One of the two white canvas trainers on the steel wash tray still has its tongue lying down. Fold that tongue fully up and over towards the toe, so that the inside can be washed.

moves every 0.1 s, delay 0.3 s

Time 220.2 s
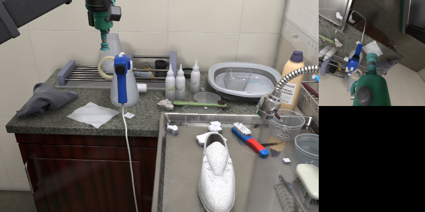C530 R465560438500600500426500433040e447520422

hold
R508501497497496500500
R522504491493490500500
R537507486489486500500
R547510482488484500500
R552512480488484500500
R553512479488484500500
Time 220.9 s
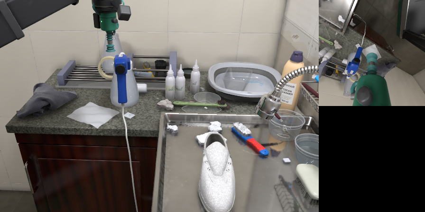C530 R471561435500600494432496427040e451520423

R551513480488485500500
R552515480488484500500
R552517480488484500500
R551519480488484499500
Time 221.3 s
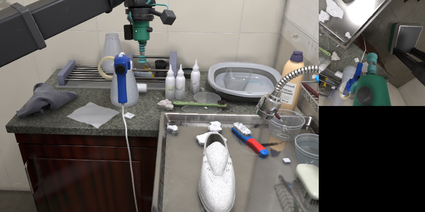C530 R492566427503597477450482415040e468524424

R549522480488484499500
R547524482488485500500
R546529483488485500500
R543534483488484500500
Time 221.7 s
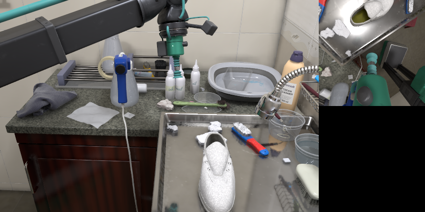C530 R513573419510592463470467411040e486532424

R532535487490485500500
R520530492492488499500
R511520496494492499500
hold
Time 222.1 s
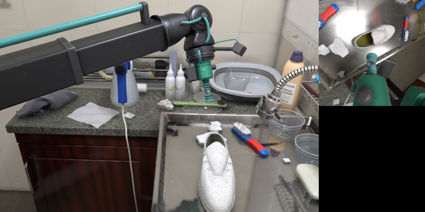C530 R531586412520585451490452413040e499546423

hold
R499499500
hold
R499509499
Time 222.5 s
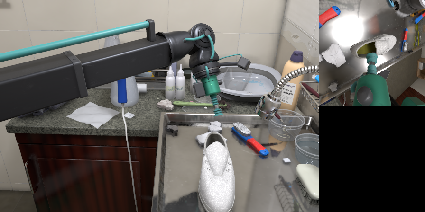C530 R535593411525581447498446416040e502556424

R497523497501501500500
R496532493
R497532490
R498526488
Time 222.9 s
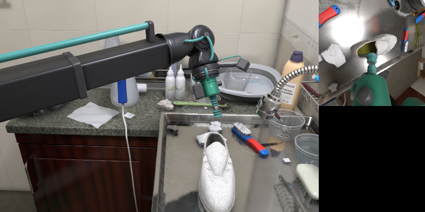C530 R535594411525581447497446416040e502556424

R498521488
R498514487
R498507486
R499500487
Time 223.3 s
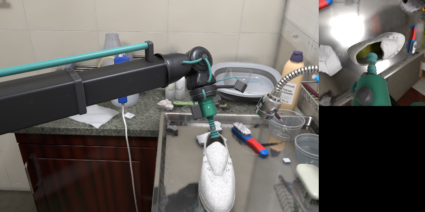C530 R534607406525582448497447415040e500567420

R499494488
R499487489
R499482489
R498478487
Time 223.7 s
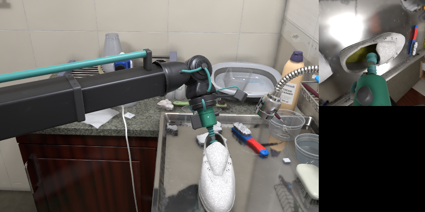C530 R533610401525582448497447415040e499570415

R498476484
R497478479
R497481474
R497485470
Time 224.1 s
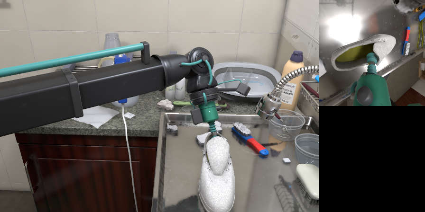C530 R533602396525582448497447415040e499565411

R497489468
R497496468
R496502468
R496507468
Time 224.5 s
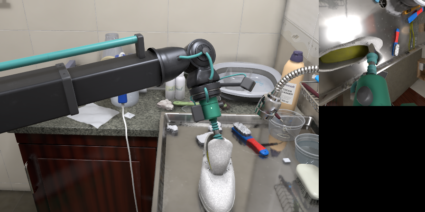C530 R532595385525582448497447415040e497558401

R497512470
R498516475
R498518479
R498518484
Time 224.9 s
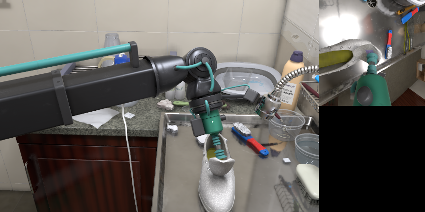C530 R530596372525582448497447415040e495558389

R498518487
R499516491
R499512495
R500507498
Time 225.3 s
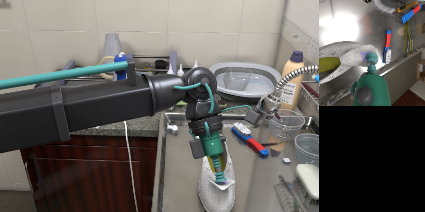C530 R530603365525582448497447415040e494564382

R500503499
hold
hold
R500488503
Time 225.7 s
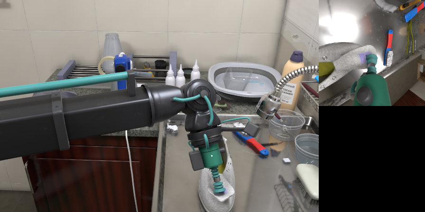C530 R529608362525582448497447415040e494568379

R501474507499500500500
R502459510
R502453512
R501455511
R501462510
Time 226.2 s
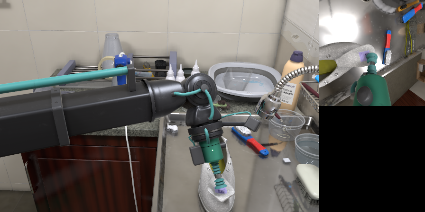C530 R530605363524582448497447415040e494564380

R500478506
hold
R500499500
hold
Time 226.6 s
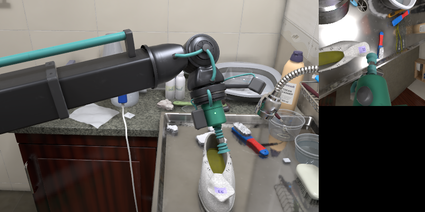C530 R530585368525581447497446416040e495549385

hold
hold
hold
hold
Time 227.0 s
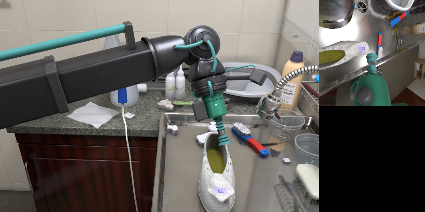C530 R530583368525581447497446416040e495547385

hold
hold
hold
hold
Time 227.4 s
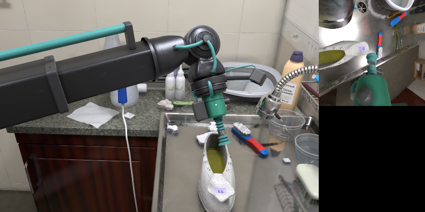C530 R530583368525581447497446416040e495547385

done
